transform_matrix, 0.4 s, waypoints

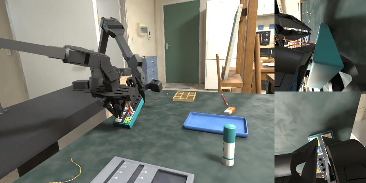R 400 23 59, 1 33 -95, -99 12 3, 12. L 411 114 51, 11 -89 -44, 6 45 -89, 24. Camera 674 -508 287, -34 91 -25, 94 33 -7
right matrix: -0.123 -0.992 0.011 0.400 -0.938 0.120 0.325 0.023 -0.324 0.030 -0.946 0.059; gripper: 0.012
left matrix: -0.992 0.058 0.113 0.411 -0.075 0.451 -0.889 0.114 -0.103 -0.891 -0.443 0.051; gripper: 0.024

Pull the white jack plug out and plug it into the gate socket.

right matrix: -0.465 -0.878 0.115 0.407 -0.821 0.476 0.315 0.020 -0.332 0.052 -0.942 0.104
left matrix: -0.983 -0.075 0.170 0.411 -0.185 0.436 -0.881 0.112 -0.008 -0.897 -0.442 0.077; gripper: 0.013
